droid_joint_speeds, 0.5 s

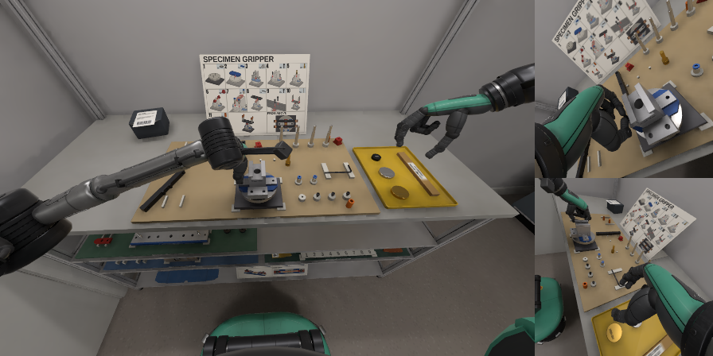R joints 127 79 -118 82 134 -76 -40, 476 -388 184, -25 25 -94, 71 70 0, 50, tips 15 14 124, 24 79 125, 6 79 125, -10 40 66, -22 40 59. L joints 69 34 -68 120 32 -98 70, 480 49 95, 3 6 -100, -100 0 -3, 0, tips 18 -36 106, 19 -55 108, 6 -45 63, -10 -43 56, -22 -42 51. Torso joints 227. Base. Head -3 40. Camera 147 -5 456, 67 -4 -74, -5 -100 1

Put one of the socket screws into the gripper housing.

[0.00, 0.00, 0.00, 0.00, 0.00, 0.00, 0.00, 0.48, 0.000, 0.000, 0.000, 0.000, 0.000, 0.000, 0.000, 0.000, 0.000, 0.000, 0.000, 0.000, 0.000, 0.000, 0.000, -0.02, 0.00, -0.01, -0.01, -0.02, 0.02, 0.00, 1.00, 0.000, 0.000, 0.000, 0.000, 0.000, 0.000, 0.000, 0.000, 0.000, 0.000, 0.000, 0.000, 0.000, 0.000, 0.000, 0.000, 0.000, 0.000, 0.000, 0.00, 0.00]
